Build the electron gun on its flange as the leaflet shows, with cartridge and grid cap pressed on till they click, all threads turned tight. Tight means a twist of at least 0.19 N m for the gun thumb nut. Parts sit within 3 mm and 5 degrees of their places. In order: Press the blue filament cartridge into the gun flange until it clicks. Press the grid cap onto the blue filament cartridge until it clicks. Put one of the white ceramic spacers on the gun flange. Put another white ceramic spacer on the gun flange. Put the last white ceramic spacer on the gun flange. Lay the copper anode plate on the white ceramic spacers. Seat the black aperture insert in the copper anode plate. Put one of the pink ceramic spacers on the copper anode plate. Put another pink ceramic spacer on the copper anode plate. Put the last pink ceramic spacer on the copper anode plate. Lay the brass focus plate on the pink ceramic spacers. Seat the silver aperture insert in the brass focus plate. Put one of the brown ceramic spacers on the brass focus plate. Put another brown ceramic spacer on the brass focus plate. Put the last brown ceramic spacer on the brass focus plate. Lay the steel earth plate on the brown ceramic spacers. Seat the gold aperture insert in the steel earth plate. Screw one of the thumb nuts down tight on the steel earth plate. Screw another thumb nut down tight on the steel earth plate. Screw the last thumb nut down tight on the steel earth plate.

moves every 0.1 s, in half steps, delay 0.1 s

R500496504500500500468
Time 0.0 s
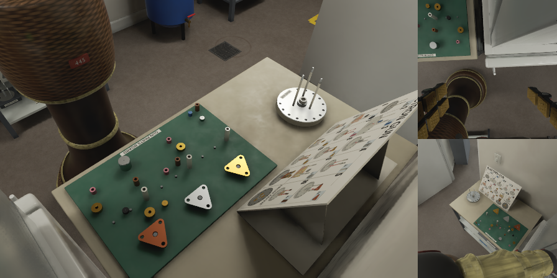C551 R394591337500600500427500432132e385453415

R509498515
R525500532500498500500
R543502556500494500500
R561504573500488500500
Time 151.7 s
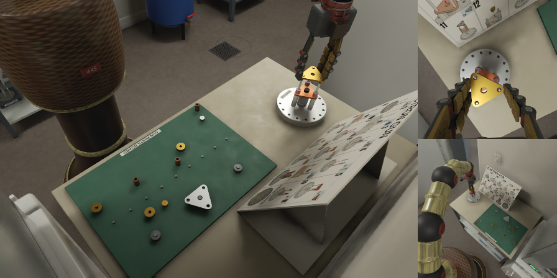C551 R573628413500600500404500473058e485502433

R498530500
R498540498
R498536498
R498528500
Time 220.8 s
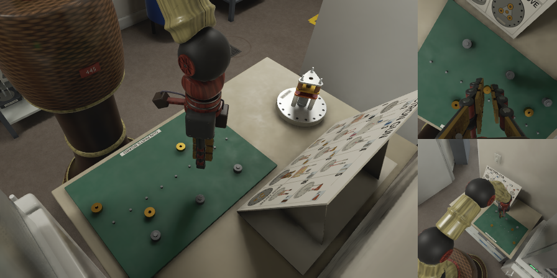C551 R504639352499600499485499401012e454488398

R574472570500504498500
R576472569502504498500
R578472569502504500500
R576474569502504500500
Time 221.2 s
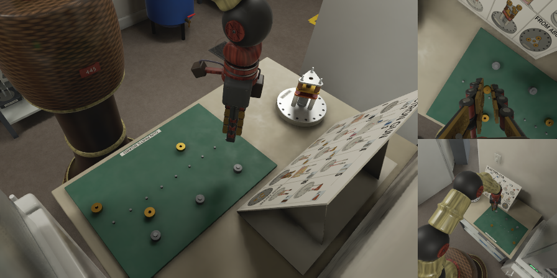C551 R522633367500600499482499402012e462487408

R576472568
R574472568502502498500
R576470569500504498500
R575472572500504498500
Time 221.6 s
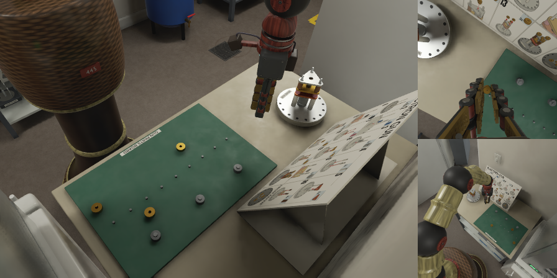C551 R539628382500600500480500402012e469488417

R576472569502504498500
R576472568502504500500
R576472568500504500500
R576472569500504498500
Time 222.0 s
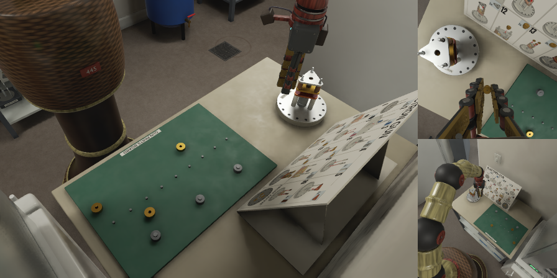C551 R556622398499600500477499403012e476491426

R570474564
R559478555
R542496540
R527514528
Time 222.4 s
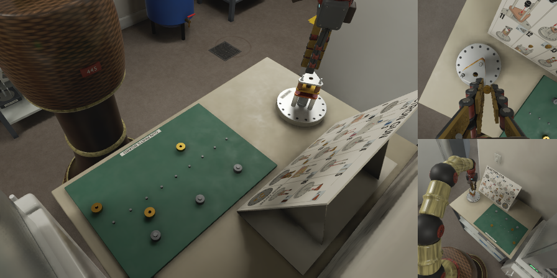C551 R570618410499600499475499403012e481495432

R513524515
R502522504
R496512500
hold
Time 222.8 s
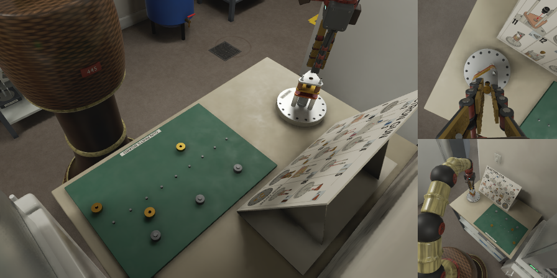C551 R575624413500600500475500403012e485501433

hold
R496496500500502500500
R498496500
hold
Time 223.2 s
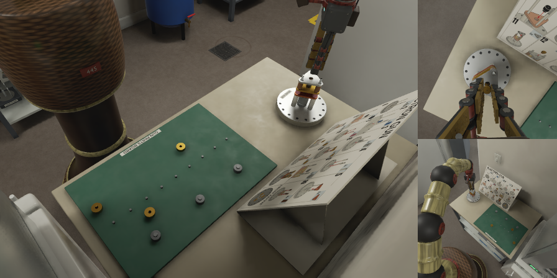C551 R574624414500600500475500403012e485501433

hold
hold
R494494501
R492494499
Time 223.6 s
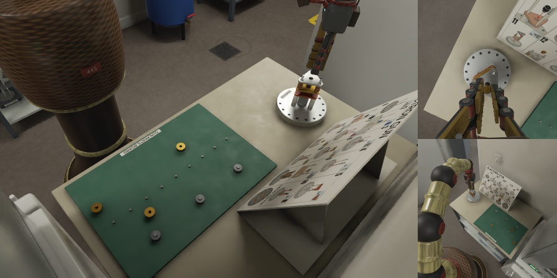C551 R574624414500600500475500403012e485501433

hold
hold
hold
R498508502500496500500
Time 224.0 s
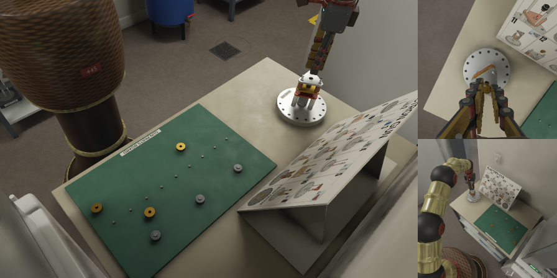C551 R574624413500600500474500403012e484500433

R498518502500492500500
R498520500
R498514500
R496508500
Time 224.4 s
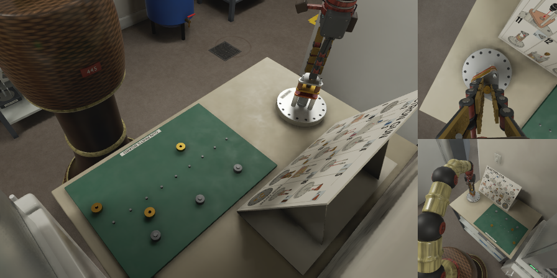C551 R574628413500600500478500402012e486503433

R494506501
hold
R496498500
hold
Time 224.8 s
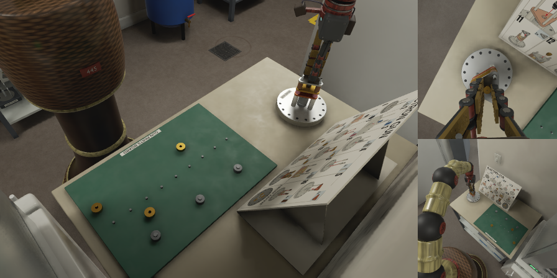C551 R574629414500600500478500402012e486504433

hold
R496498500500500500510
R496498500500500500508
hold
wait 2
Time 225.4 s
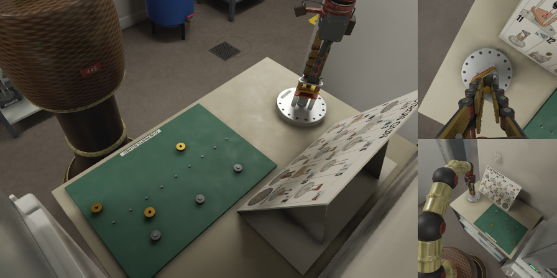C551 R574630414500600500478500402020e486504433

hold
hold
hold
R496476500500500498516
R494458499
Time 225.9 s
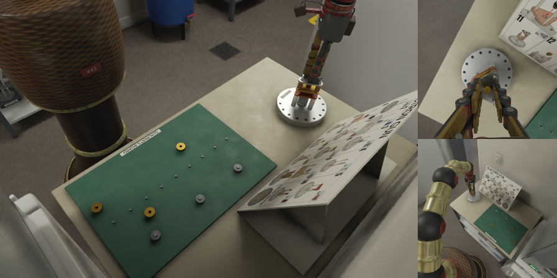C551 R574629414500600500478500402021e485503433

R481446492
R460454483500498502500
R437476471502496502500
R416502461502494500500
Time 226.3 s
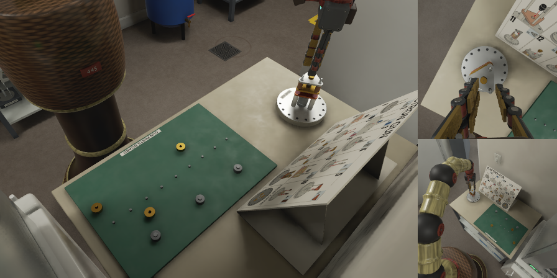C551 R569620411500600500479500402037e480493431

R404518456500492500500
R406520456500490500500
R406522458500490502500
R406522458500492502500
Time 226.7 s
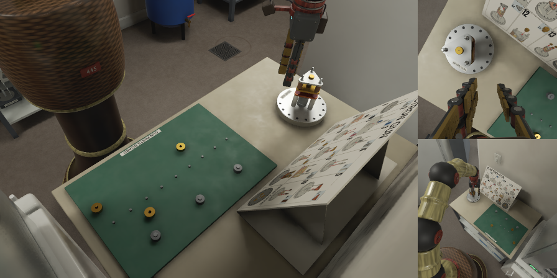C551 R549625401501600500485501401037e471486426

R406522458498492500500
R404522458498490500500
R404522458500490502500
R406522458500490502500
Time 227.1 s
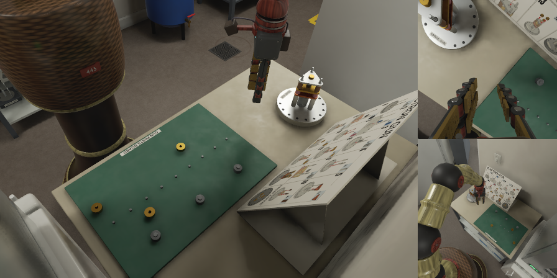C551 R529630392501600500492500400037e463482420

R406522456500490502500
R406522458500492500500
R406522458498492500500
R404522458498490502500
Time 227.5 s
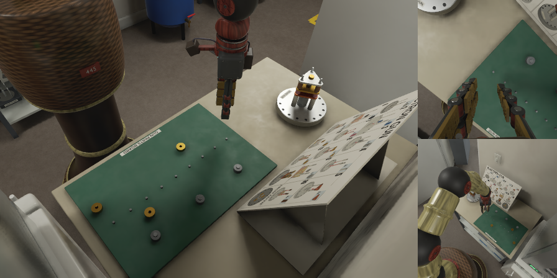C551 R512635384501600501498501400037e457481414

R406522458500492502500
R410526460500494500500
R429534468498494500500
R452538478
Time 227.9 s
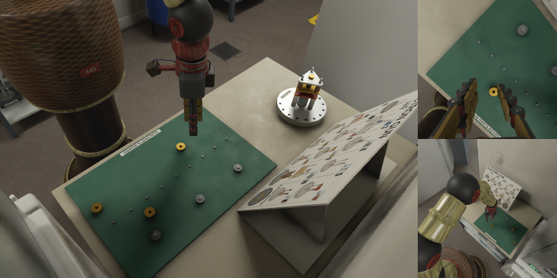C551 R490642373501600501505501400037e449482404

R475534490
R490526499
R496512500
hold
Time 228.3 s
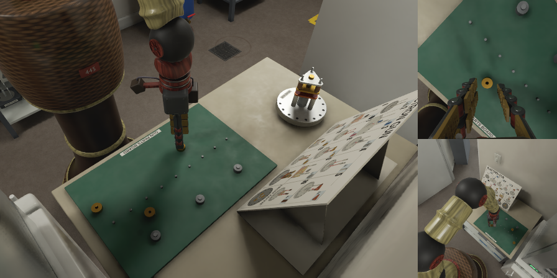C551 R485650371500600500506500400037e450486402

hold
hold
hold
R498498500
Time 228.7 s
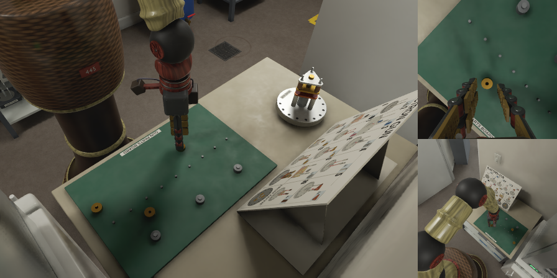C551 R485650371500600500506500400037e450486402

R500498500
R500500500
hold
hold
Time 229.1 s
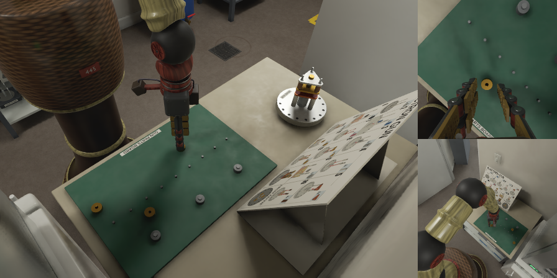C551 R486650371500600500506500400037e450487402

hold
R496512500
R496528500
R498530500
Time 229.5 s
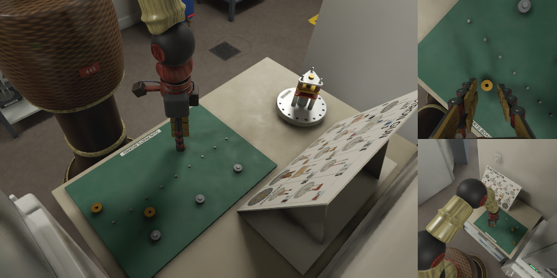C551 R485654371500600500506500400037e451490400

R498520500
R496510500
hold
hold
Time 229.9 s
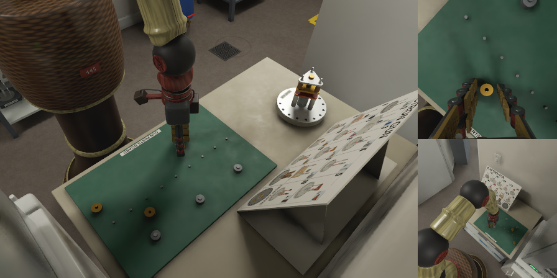C551 R486657371500600500506500400037e452492400

R498496502500500500463
hold
hold
hold
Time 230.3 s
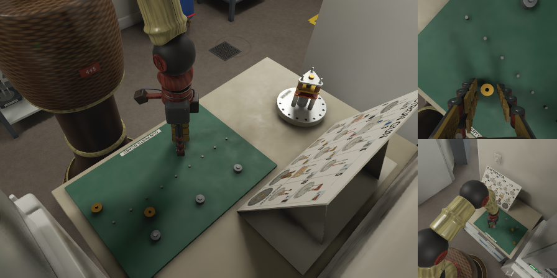C551 R486657371500600500506500400037e452492400

hold
hold
hold
hold
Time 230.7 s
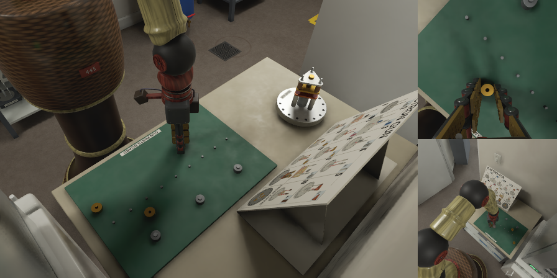C551 R486657371500600500506500400023e452492400

hold
hold
hold
hold
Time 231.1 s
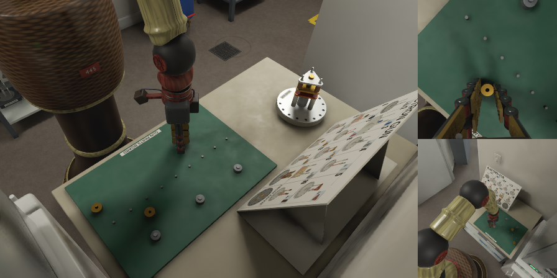C551 R486657371500600500506500400022e452492400

R500474500500498500500
R508450503500494500500
R531432513500478500500
R550430524502458500500
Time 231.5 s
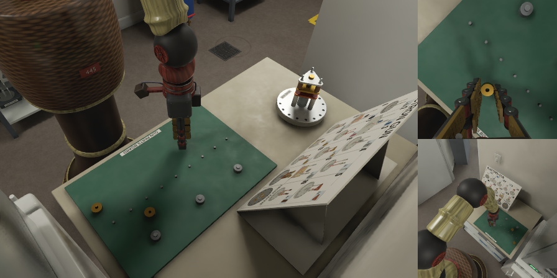C551 R488650372500600500510500400022e451488402

R571440528502440500500
R581456531502430500500
R583466533502426500500
R583468533500424498500
